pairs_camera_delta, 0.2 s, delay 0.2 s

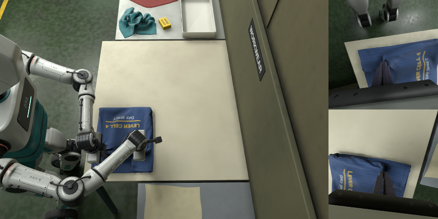R -105 201 1363, 1 32 95, 1 95 -32, 5. L -284 214 1355, 9 35 93, -1 -94 35, 2. Base. Camera 1310, 0 -52 -85

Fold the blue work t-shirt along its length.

R: position x=+0 y=+2 z=+0 rotation rx=+0.1 ry=-0.5 rz=+0.2 grip=-2 | L: position x=+0 y=+2 z=-1 rotation rx=+0.0 ry=-0.5 rz=-0.2 grip=+1 | base forward=+0 left=+0 turn_left=+0.0
